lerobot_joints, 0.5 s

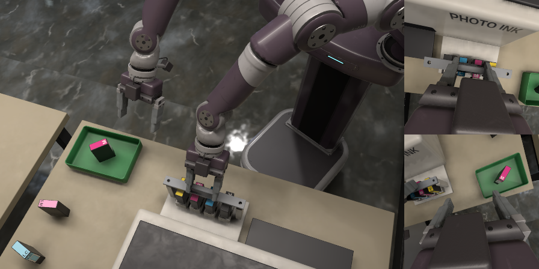R joints 9 19 59 61 42 19 -62, 581 -220 1011, 47 14 -87, 28 -96 -1, 94. L joints -27 55 19 70 121 -28 -77, 594 21 944, 47 22 -86, 41 -91 0, 59. Torso joints 811. Base. Camera 780 279 1793, -31 -38 -87, -70 72 -7
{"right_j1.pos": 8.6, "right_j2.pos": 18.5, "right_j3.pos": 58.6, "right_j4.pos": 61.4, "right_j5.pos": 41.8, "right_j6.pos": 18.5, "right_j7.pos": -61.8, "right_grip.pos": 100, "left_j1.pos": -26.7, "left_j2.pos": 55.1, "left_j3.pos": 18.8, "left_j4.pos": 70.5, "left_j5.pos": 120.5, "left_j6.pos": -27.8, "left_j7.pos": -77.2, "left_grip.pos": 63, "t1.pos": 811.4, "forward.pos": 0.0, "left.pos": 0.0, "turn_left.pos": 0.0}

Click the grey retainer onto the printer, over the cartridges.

{"right_j1.pos": 8.5, "right_j2.pos": 19.5, "right_j3.pos": 57.9, "right_j4.pos": 61.1, "right_j5.pos": 41.3, "right_j6.pos": 18.7, "right_j7.pos": -61.2, "right_grip.pos": 100, "left_j1.pos": -26.5, "left_j2.pos": 58.9, "left_j3.pos": 19.3, "left_j4.pos": 67.4, "left_j5.pos": 118.6, "left_j6.pos": -27.1, "left_j7.pos": -75.2, "left_grip.pos": 52, "t1.pos": 811.1, "forward.pos": 0.1, "left.pos": 0.0, "turn_left.pos": 0.0}
